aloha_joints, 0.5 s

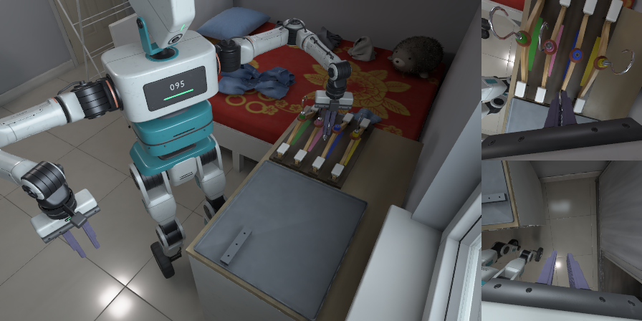R joints 116 77 -108 108 -82 96 -159, 398 -403 1028, 0 0 -100, 17 -99 0, 26. L joints 86 97 -89 109 90 -87 -29, 333 506 946, 1 -1 -100, 65 76 0, 3. Torso joints 394. Base. Camera 988 -308 1772, -60 38 -70, 55 84 -2
[1.502, 1.686, -1.553, 1.896, 1.568, -1.513, -0.500, 0.03, 2.032, 1.344, -1.877, 1.887, -1.427, 1.676, -2.779, 0.20, 0.394, 0.000, 0.000, 0.000]

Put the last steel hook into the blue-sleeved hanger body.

[1.564, 1.768, -1.574, 1.691, 1.569, -1.558, -0.964, 0.00, 2.031, 1.344, -1.877, 1.886, -1.427, 1.676, -2.779, 0.20, 0.394, 0.000, 0.000, 0.000]
